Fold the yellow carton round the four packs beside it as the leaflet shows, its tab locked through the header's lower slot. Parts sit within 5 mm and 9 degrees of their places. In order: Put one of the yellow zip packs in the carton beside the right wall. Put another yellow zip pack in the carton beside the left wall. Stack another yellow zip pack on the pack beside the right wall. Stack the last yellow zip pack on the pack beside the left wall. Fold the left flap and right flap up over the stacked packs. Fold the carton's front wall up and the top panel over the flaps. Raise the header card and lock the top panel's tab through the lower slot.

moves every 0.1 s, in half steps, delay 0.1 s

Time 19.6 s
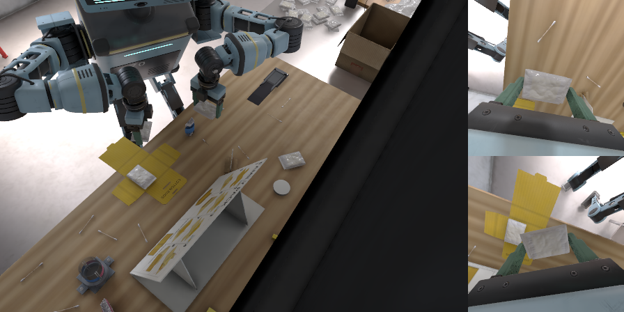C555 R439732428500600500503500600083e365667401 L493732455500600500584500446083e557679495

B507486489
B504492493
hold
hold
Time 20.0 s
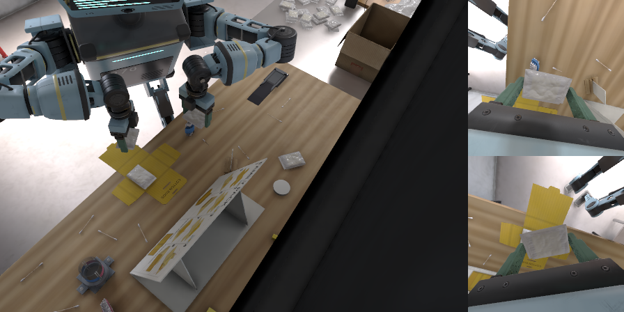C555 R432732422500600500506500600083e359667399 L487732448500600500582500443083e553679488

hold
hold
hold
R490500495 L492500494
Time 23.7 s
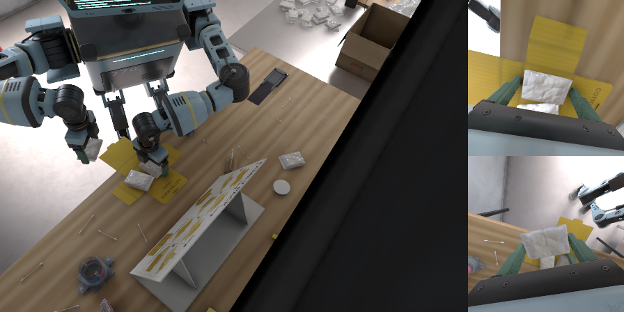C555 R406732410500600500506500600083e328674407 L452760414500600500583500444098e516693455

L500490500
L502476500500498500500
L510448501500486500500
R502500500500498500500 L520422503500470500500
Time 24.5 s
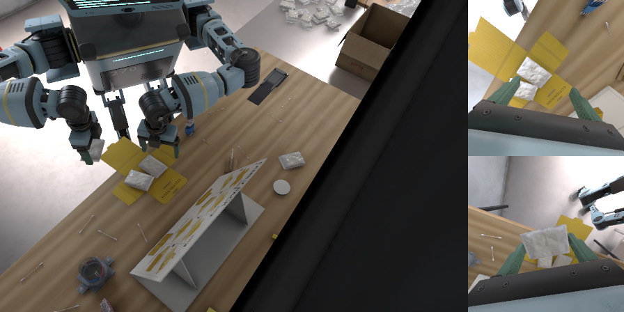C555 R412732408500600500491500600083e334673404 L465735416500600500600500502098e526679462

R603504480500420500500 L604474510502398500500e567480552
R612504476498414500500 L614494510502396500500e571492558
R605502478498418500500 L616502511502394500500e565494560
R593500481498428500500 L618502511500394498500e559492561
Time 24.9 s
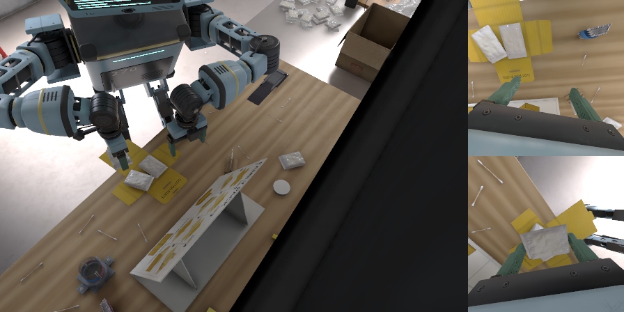C555 R435733404500600500435500576083e358673397 L489732418499600500568500573098e541675474

R563502488500450500500 L618502511500396498500
R532502494500474498500 L618504511502396500500
R512500497500490498500 L618504511502396500500e543502561
L618502511502396498500e535498556
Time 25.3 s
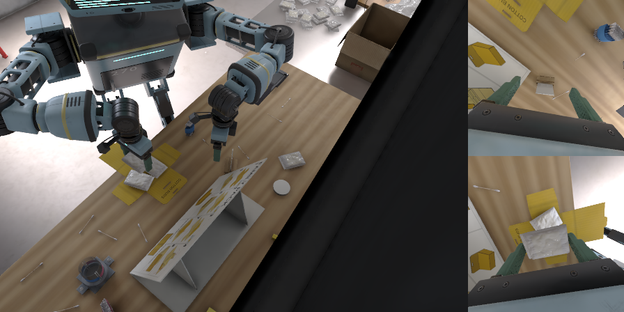C555 R444734402500600501418500557083e367674396 L515732421499600500496500600098e552676488

L618502511500396498500e529498552
L618504511500396500500
L618502511502396500500
L618502511502396500500
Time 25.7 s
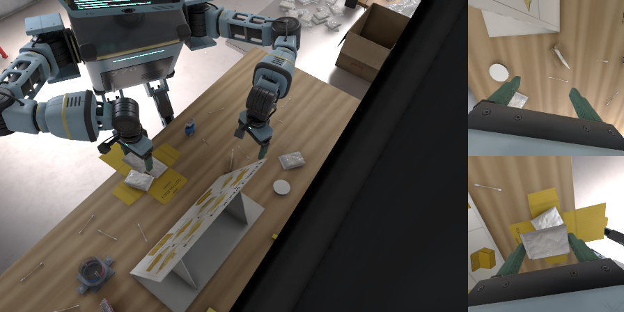C555 R444733402500600501418500557083e367674396 L541733424499600500425499567098e558677499

L618504511500396498500e512504527
L618504511500396498500e507496518
L608502510500406500500
L596502509500416500500
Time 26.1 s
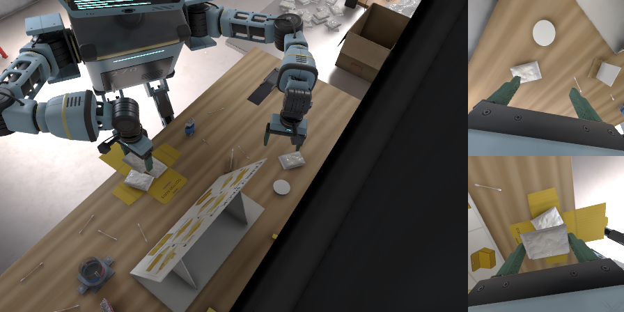C555 R444734402500600501418500557083e367674396 L566733426499600500400499496098e560678503

L564502506500442498500
L532502502500470498500
L512500501500488500500
hold
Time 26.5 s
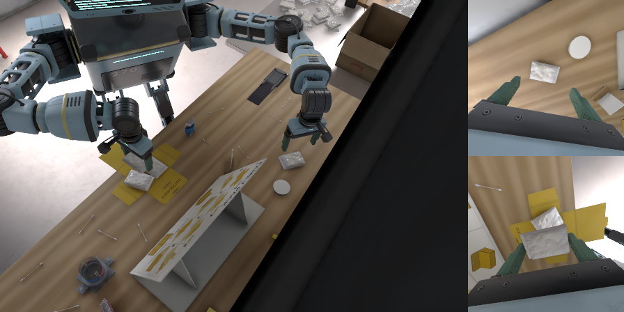C555 R444733402500600500418500557083e367674396 L575734427500600500406500467098e560679503

hold
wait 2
R498508500 L500508500
R498518502 L500524502
R498538504e502508498 L498556506
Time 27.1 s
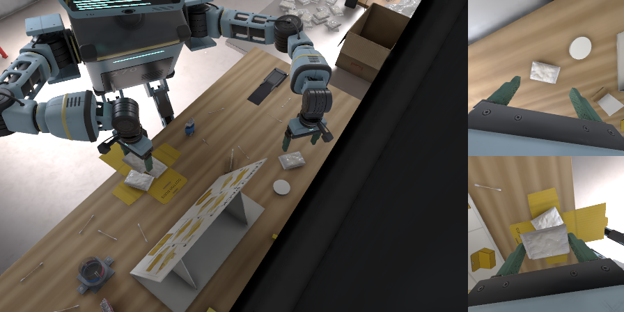C555 R444735402500600501418500557083e366675396 L576735428500600500406500467098e560680503

R496556508e500520496 L498584508500500500497
R493568510e498532494 L498596506
R494570508 L498592504500500500497
R498560504 L498562500
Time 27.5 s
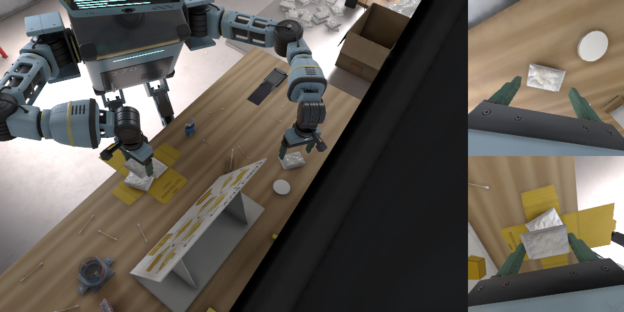C555 R443747404500600501418500557083e366681395 L575753429500600500406500467092e561687504

R500546502 L500532500500500500497
R500526502 L500510500
R500512500 L500504500500500500497
R500506500
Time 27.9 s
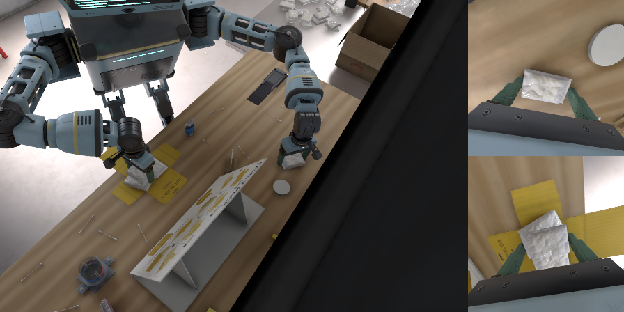C555 R442756404500600500418500557083e367684395 L575760429500600500406500467086e561689503

R500504500500500500515 L500502500500500500497
hold
L500502500500500500497
hold
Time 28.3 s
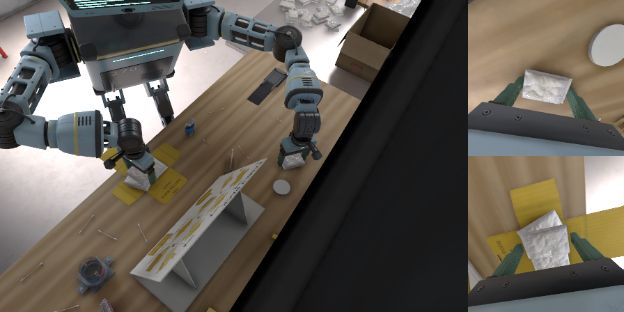C555 R442756404500600500418500557098e367685395 L575760429500600500406500467084e561689503

R500500500 L500502500500500500497
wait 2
R500492500 L500492500
R498478500 L500478500
R492450498 L500444500e500470504
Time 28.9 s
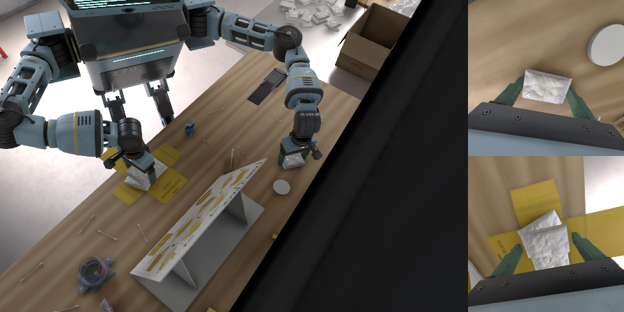C555 R442754404500600500418500557098e367684395 L575757429500600500406500467083e561688503

R480426491 L500416500500502500500
R459414482 L492400500500510500500
R437418472 L478410501500522500500
R420436463 L448434495500548500500
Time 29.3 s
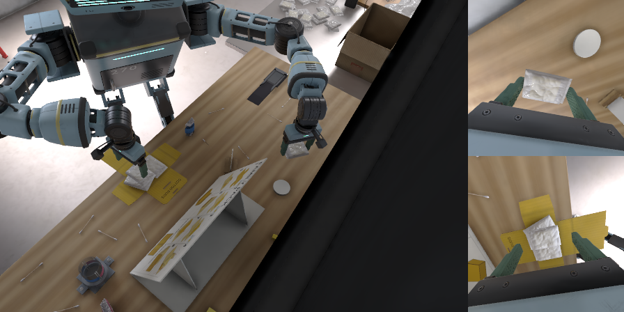C555 R434737400501600500418500557098e356675397 L573738429500600500403500475083e561680505

R406464457 L418466493500574500500e496482498
R397488450e402508530 L398486490500594500500e495482490
R393502448e404514535 L390496490500602500500
R397506452e412518537 L386498490500606500500
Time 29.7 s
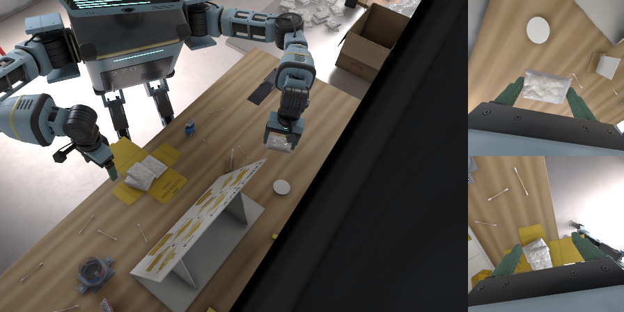C555 R412732390501600501418500557098e335677403 L552733427500600500408500540083e560677503

R408508459e426518536 L386500490500606500500
R438506470500500500500e454510525 L388502490500606500500
R469502484 L388500490500606502500
R488500493 L390502490500606502500
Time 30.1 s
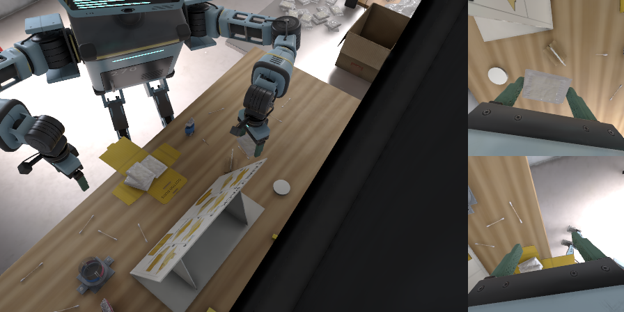C555 R397734383501600501418500557098e324679409 L527733424500600500467500594083e556676495

L390500490498606500500e469498446
L386500490498606500500e463492444
L386498490500606502500e459498442
L388500490500606502500e453502439
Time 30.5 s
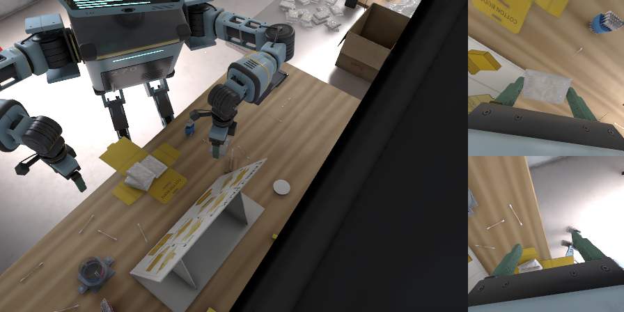C555 R397734383501600501418500557098e324679409 L502733422500600500545500589083e549676483

L388500490500606500500e448506437
L386500490500606500500e442508437
L388500490498606502500e433504438
L388502490498606502500e433506444
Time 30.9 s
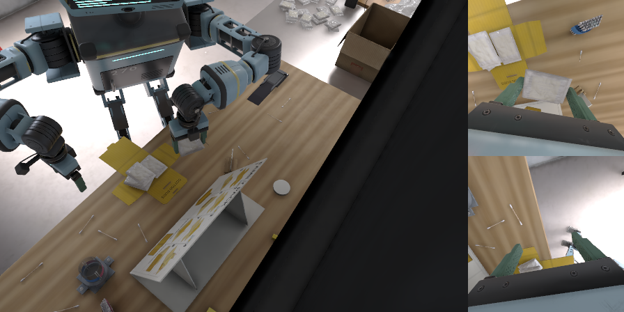C555 R397734383501600501418500557098e324679409 L477733419500600500596500529083e536677469

L388500490500606502500e427508446
L396498490500598502500e425508450
L410500493498586500500e432506460
L438500494498560500500e451504475
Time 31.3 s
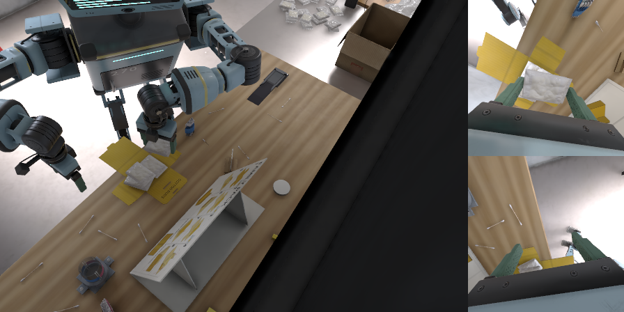C555 R397734383501600501418500557098e324679409 L455733417500600500590500456083e520678458

L468500496500532502500e477504489
L490500499500512502500
L498500500
hold
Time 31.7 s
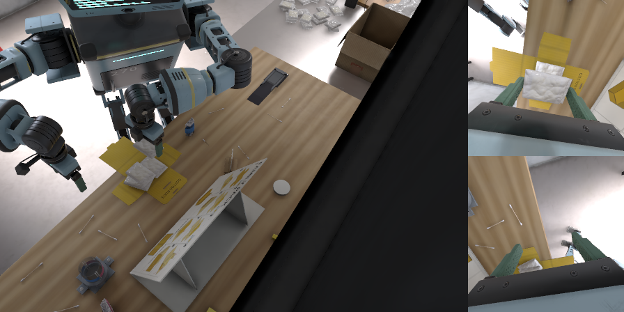C555 R397733383501600501418500557098e324679409 L451733416500600500582500443083e516679456

hold
hold
L502510500
L502524498
L506552494
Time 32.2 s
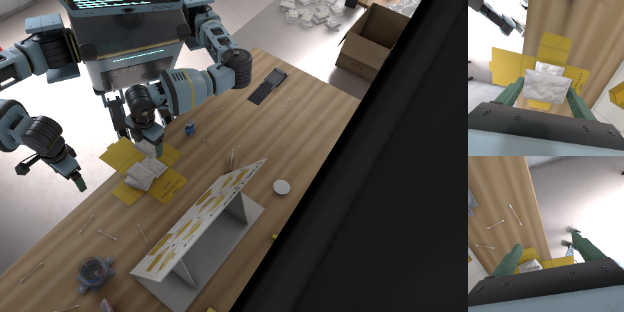C555 R397733383501600501418500557098e324679409 L451736416500600500583500444083e516680456

L509576490
L506582492e502538498
L504570496
L502544498
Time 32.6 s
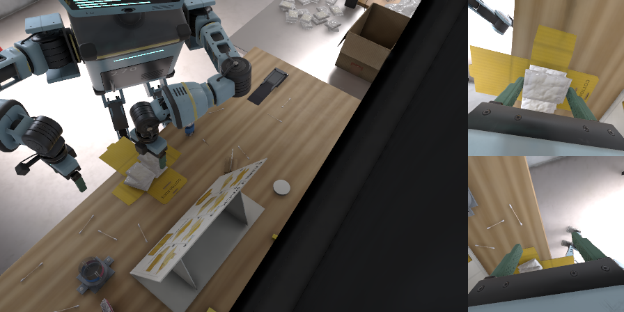C555 R397733383501600501418500557098e324679409 L452752415500600500583500444083e517689456

L500522500
L500508500
L500504500500500500515
hold
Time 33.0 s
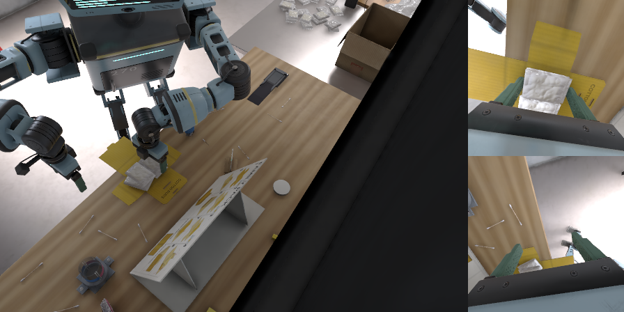C555 R397733383501600501418500557098e324679409 L452755415500600500583500444086e517691456

hold
hold
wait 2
R510500501500494500460 L500490500
R526500499500484500460 L502478500500498500500
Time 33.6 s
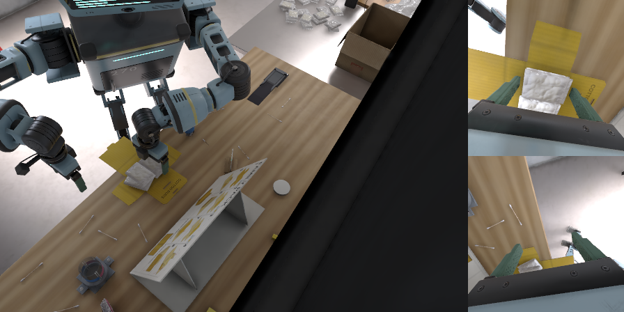C555 R397734383501600501418500557098e324679409 L452755415500600500583500444098e517690456

R558500501500464500460 L508460502500486500500
R590500501500446502460 L516446505500468500500
R612500500498434502460 L531452510500438500500e529468516
R622500501498426500460 L543468514502412500460e539470522
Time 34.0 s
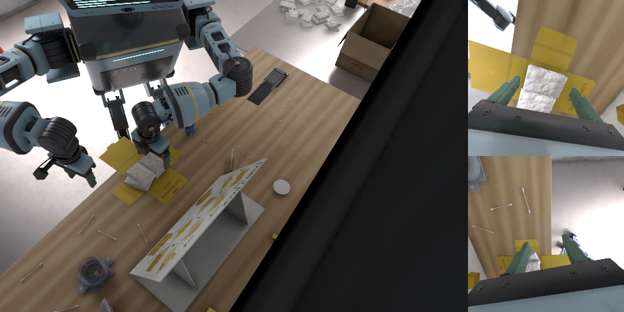C555 R412734383500600501404499528048e340677401 L455746415500600500591500459098e521685458

R626500503498424500473 L549478517502400500460
R628498503498424500500e619494479 L551480517502396500460
R628500501498422500500e625498487 L551482517502392500460
R626500501498424498500e622502497 L551482517502390498460
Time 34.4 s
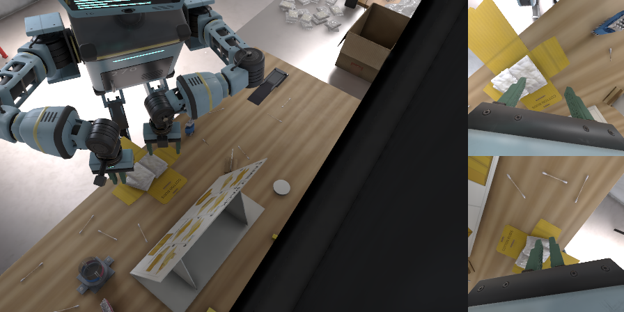C555 R440734384499600500404500471014e367677396 L466741419499600500594501534063e530680464

R616500503500430498500 L551482517502392498460
R600502502500438500500 L551486519502392500460
R568500500498456500500 L551482517500392500464e536478536
R536500500498476498500 L551482517502392498500
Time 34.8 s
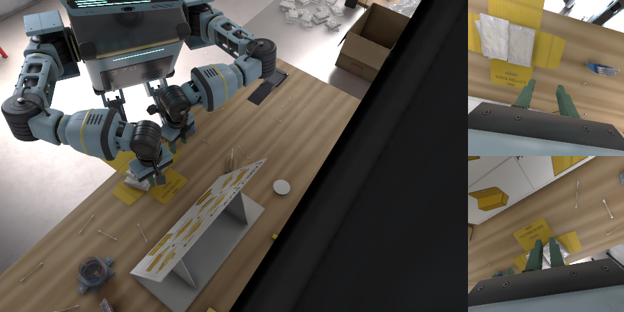C555 R464734385500600501430500429014e389678398 L477737423499600500539501592029e539676472

R512498499 L549484517502394498500
L551486519502392500500e534486540
R500500500500500500500 L553492523502392500500e532482542
L551498525500392500500e530486542
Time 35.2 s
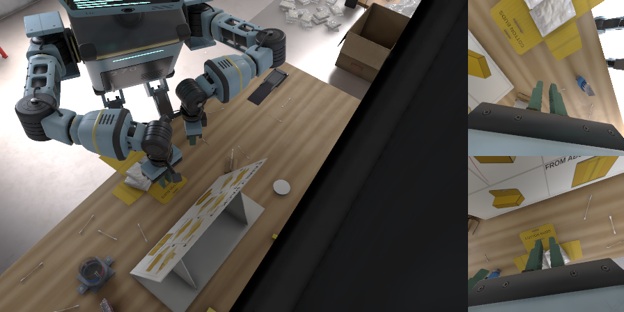C555 R467734384501600500435501424014e390679398 L488734427500600500459500591014e546672480

L549500525500392498500e530492542
L551502525502392500500e528490544
L551500525502394500500
L551500525502394500500
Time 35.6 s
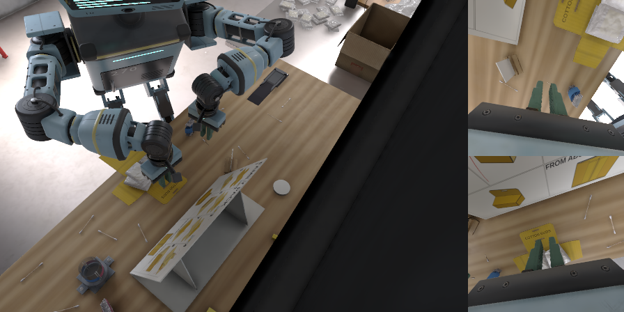C555 R467734384500600500435501424014e390679398 L499734433500600500406500533014e552670490

L551500525500392500500e525492550
L551502525500394500500
L547500525502400500500
L541502522502412500500
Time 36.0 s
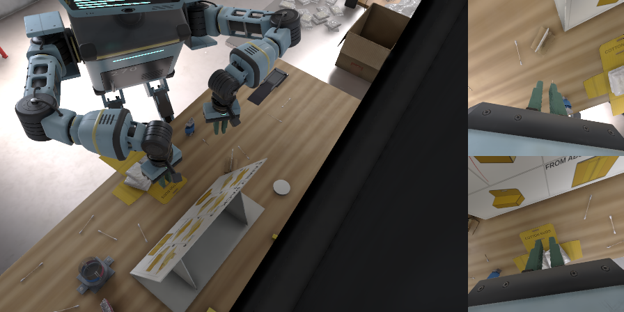C555 R467734385500600500435501424014e390679398 L510734439500600500411499455014e557670501

L527500514500440498500
L516500507500468498500e503496512
L506500502500488500500e498490504
hold
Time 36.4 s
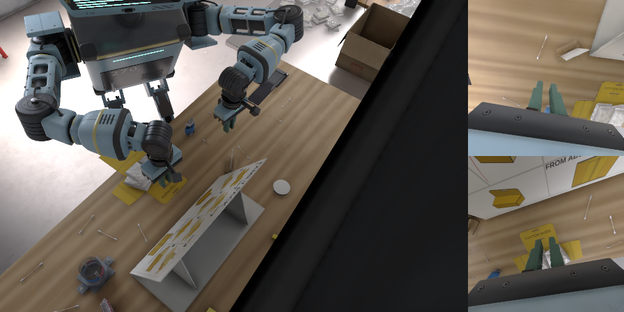C555 R467734385500600500435501424014e390679398 L516734441500600500435500424014e559669505

R500500500 L500500500500500500500
L500500500
hold
B499498501
B498493502
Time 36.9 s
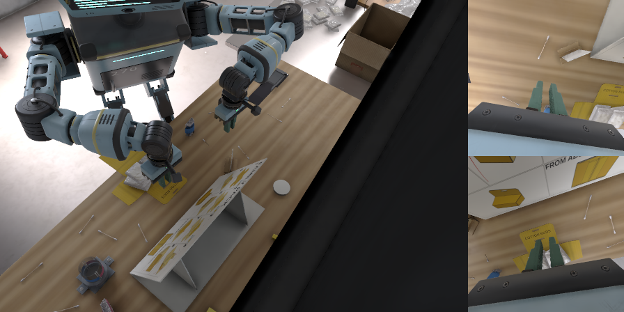C555 R467734385500600500435500424014e390679398 L516734442500600500435500424014e558669505

B497487504
B496481505
B496477506
B495473508
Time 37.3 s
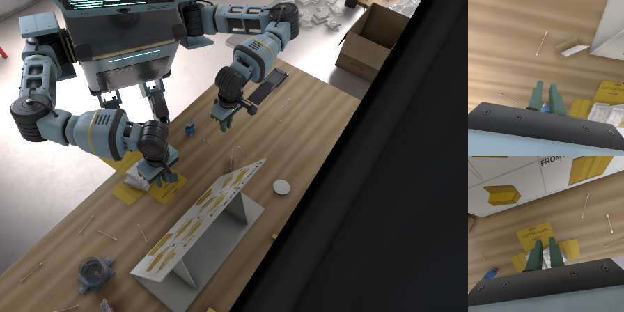C555 R462734384500600500436500423014e384679396 L510734441500600500436500423014e551669505

B494470509
B493467509
B493465509
B493464510
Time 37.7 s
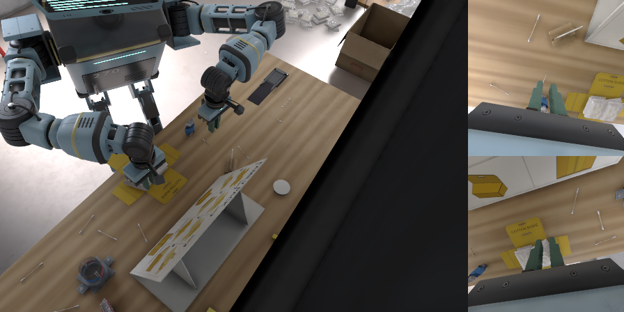C555 R452734381500600500438500422014e374679391 L499734440500600500438500422014e537669505

B493464511
B493464511
B493466510
B493469508
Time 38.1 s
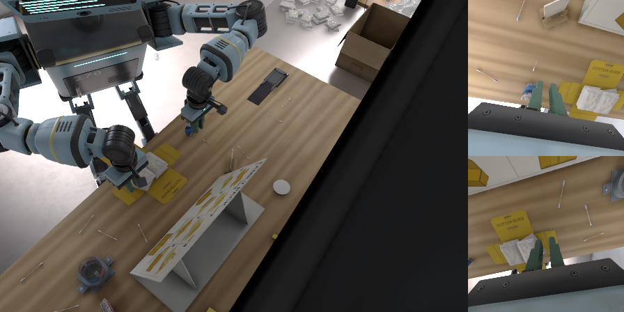C555 R441734378500600500440501420014e363679386 L486734439500600500441500420014e522669505

B494472508
B495475507
B496479506
B497484504
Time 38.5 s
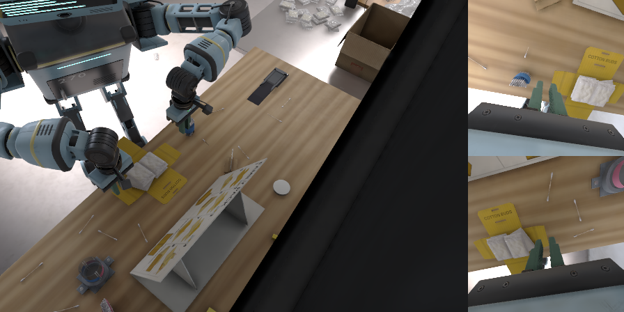C555 R433734376500600500442501418014e354679382 L476734437500600500442500418014e512669504

B498489503
hold
hold
hold
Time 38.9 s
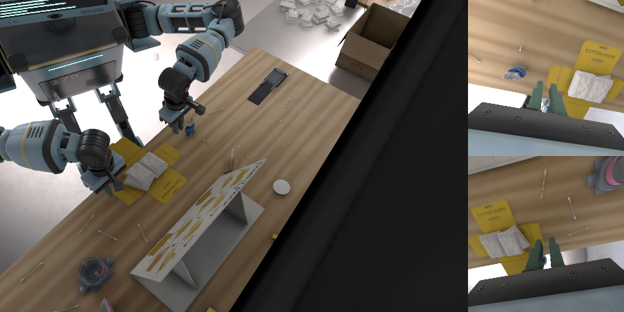C555 R430734375501600500443501418014e352679381 L472734437500600500443500418014e509669504

hold
hold
R500502500500500500486 L498500500500500500486
R502508504502500498500 L494506498498500502500
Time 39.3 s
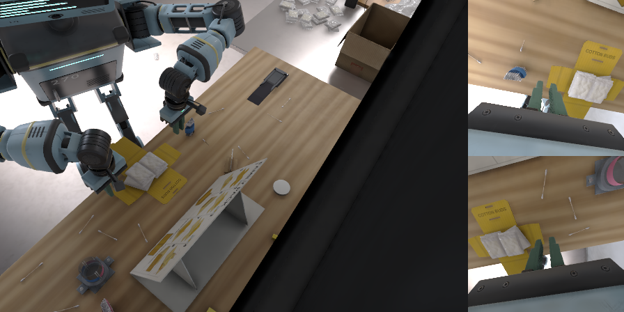C555 R430734375500600500443501418012e353679381 L473734437500600500443500418014e509669504

R505518512504500496500 L484514493496500504500
R511540525510500493500 L463532486490500507500
R518564537517500489500 L441550479483500513500
R520578543519500487500 L435560474481500515500
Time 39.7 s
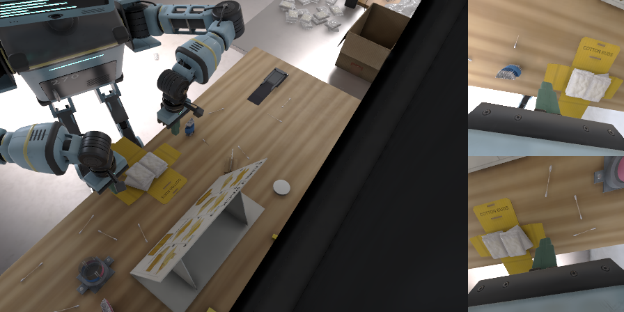C555 R432740379504600506443508418000e352685380 L467739435496600494443493418000e509673502

R518578541519498489500 L441562475481500513500e497530474
R512566529512498493500 L457556482488500507500
R507552516504500496500 L475546489
R504534508 L488530493498500502500
